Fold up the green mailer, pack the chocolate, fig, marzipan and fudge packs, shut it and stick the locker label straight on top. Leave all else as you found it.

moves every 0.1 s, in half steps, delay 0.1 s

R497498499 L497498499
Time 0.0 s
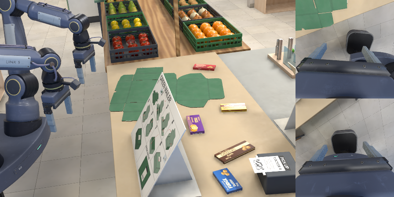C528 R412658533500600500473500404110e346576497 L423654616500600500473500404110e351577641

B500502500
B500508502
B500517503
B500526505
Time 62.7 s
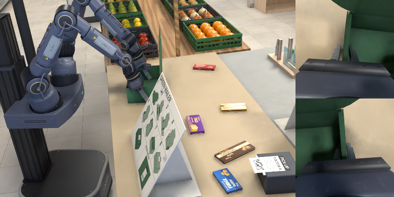C528 R483704647541591497496498400014e406595638 L486704710542591498497500400024e413593729

R502528496500502493511 L498510501
R502518496 L498506501
R502510496502502492500 L498504501
R502504499502500492500 L498502501
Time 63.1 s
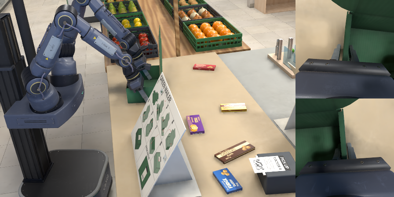C528 R483704647541591497496499400025e406594638 L486704710542591499497500400024e412592729

hold
R501506497501500494500 L497502502
hold
hold
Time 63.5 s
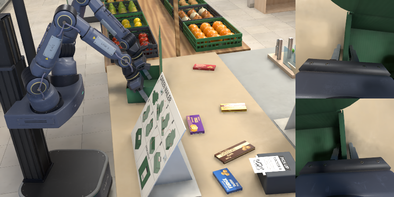C528 R483704647542591499496500400025e405594637 L486704710542591499497500400024e412592729

R483470499500500507500 L482466502501502509500
R467432500501500516500 L465428501502502518500
R460404504502500518500 L458404501501502521500
R459402502502500522540 L458402501501502523540
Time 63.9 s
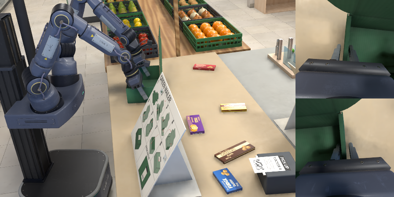C528 R479695647535594498496500400025e398589632 L482694710534594499496501400024e405588738

R471410499502500525540 L469412503499500524540
R479412497501500523540 L482412505501500523540
R487406499501500516540 L490408504501500516540
R493406500502500506540 L494408502500500507540
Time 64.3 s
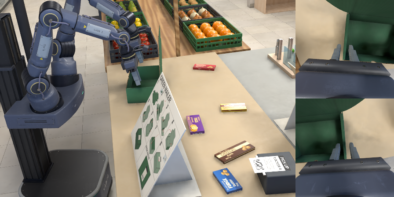C528 R474676647520598499495500400043e391587628 L476675711519598500496500400024e400585744

R496440500501500502528 L494440499500500500540
L496478498500500500540
R500500500 L500498500500500500540
R500500500 L500502500500500500537
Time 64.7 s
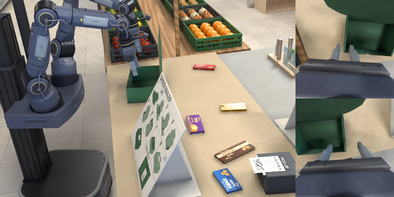C528 R473665647518598499495500400078e389586628 L476665711518598499496500400043e398585745

hold
hold
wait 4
R498500497 L497498499
hold
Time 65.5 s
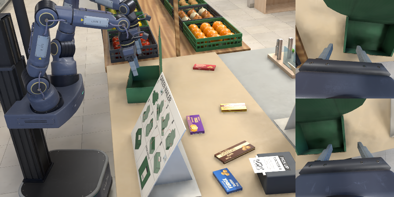C528 R473665647518598499495500400078e389586628 L476665711518598500496500400072e398585745

hold
hold
hold
R498494501e502492499 L498494501e505494504
R498482501e502482499 L498482501e505482504
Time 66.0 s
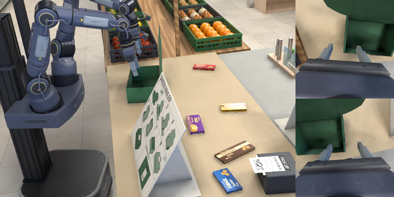C528 R473665646518598499495500400078e389585628 L476664711518598500496500400072e398584746

R498468501e502468499 L497468502e503468501
R497458499e500460500 L497458499e502460499
R497448499e499456498 L497448499e500456500
R498446501e499456498 L498448501e500458500
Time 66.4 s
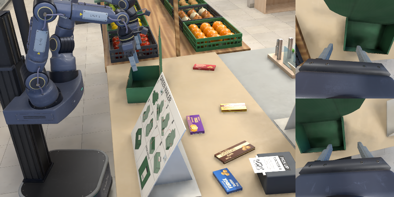C528 R473657646519598499495500400078e389577627 L476656711518598499496500400072e398576746

R498450501e500458500 L498450501e500458500
R497454499e501458502 L498452501e502458499
R497460499e501458502 L497458499e503460498
R498458501e503458501 L497460499e503458498
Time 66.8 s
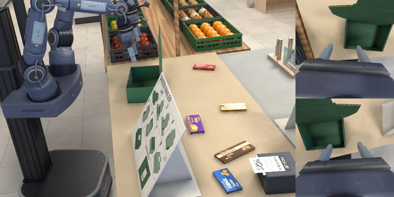C528 R473647646518598499495500400078e389568627 L476646711518598500496500400072e398567746

R498458501e503458501 L497458499e503458498
R497458499e502458499 L498458501e502458499
R497458499e500458500 L498456501e502458499
R497454499e500458500 L498454501e502458499
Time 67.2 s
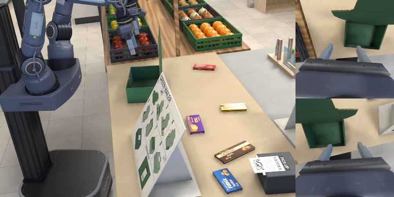C528 R473638646518598499495500400078e389559627 L476637711518598499496500400072e398558746

R498458501e501458502 L497458499e503460498
R498458501e503460501 L497458499e503460498
R498460501e503460501 L498460501e503460498
R499460498e503458501 L498460501e503460498
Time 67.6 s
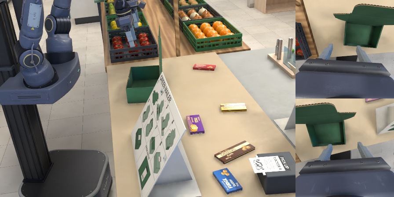C528 R473629646518598499495500400078e389551627 L476628711518598500496500400072e398549746

R497466499e503458501 L497466499e505458497
R498476501e503468501 L497476499e505468497
R498488501e503486501 Le503486498
hold
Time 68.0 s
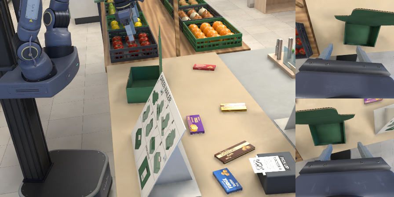C528 R473624646518598499495500400078e390544627 L476623711518598500496500400072e398543746

R497498499
hold
hold
hold
B505496502
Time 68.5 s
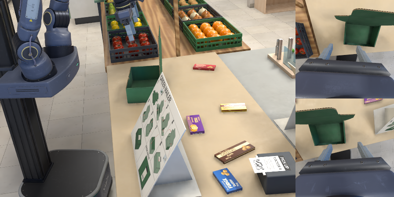C528 R473624646518598499495500400078e389544627 L476623711518598500496500400072e398543746

B513490507
B523483512
B532476517
B540471521
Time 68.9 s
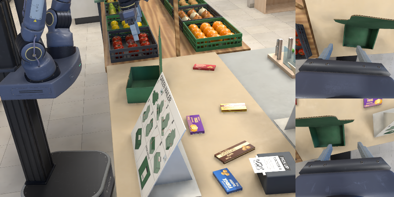C528 R482624643519598500499500400078e400544621 L483623708518598500499500400072e404543740

B546466525
B550464526
B553462528
B555461529
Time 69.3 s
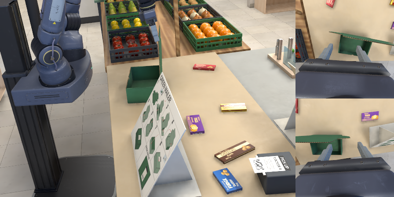C528 R505624637518598501506500400078e424544609 L501623701518598501507500400072e420543727

B553462528
B551464527
B546467525
B540471522
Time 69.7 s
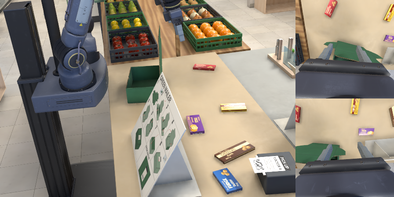C528 R529624632518598503514500401078e450544598 L520623696518598503515500401072e437543716

B533476518
B525482513
B515489508
hold
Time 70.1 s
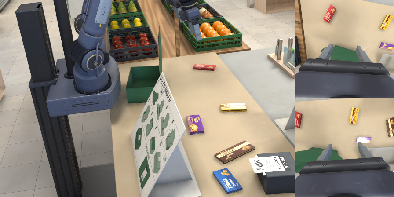C528 R542624630518598504518500402078e464544593 L530623694517598504519500402072e445543711

hold
hold
hold
hold
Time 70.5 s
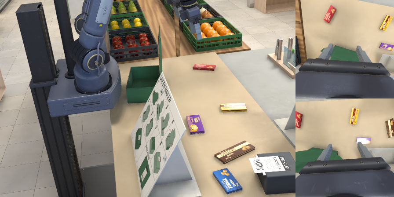C528 R541624631518598504518500402078e464544593 L529623695518598504519500402072e446543711

hold
hold
R505522464498496501500 L516532521499508503500
R517546425498492504500 L534566542500518504500
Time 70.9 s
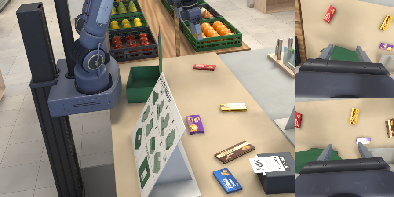C528 R542625629518598503520500402078e465544592 L530625696517598503517500401072e448543711

R523558405499492506500 L544584555500520507500
R519556407499490506500 L543580553502520506500
R517554407498490504500 L539580554502520506500
R517554407498490504500 L539580554502522506500
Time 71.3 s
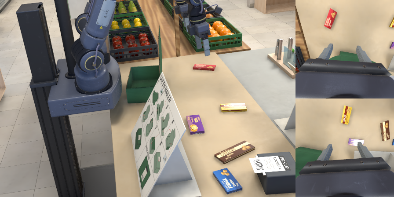C528 R547638608514599503526500404078e470548587 L540643707512599502502501400072e462551713

R519554410498492504500 L540578553500522507500
R519554410498492504500 L541578554500520507500
R519556407498490504500 L541582554500520504500
R519554410498490504500 L542578551500520504500
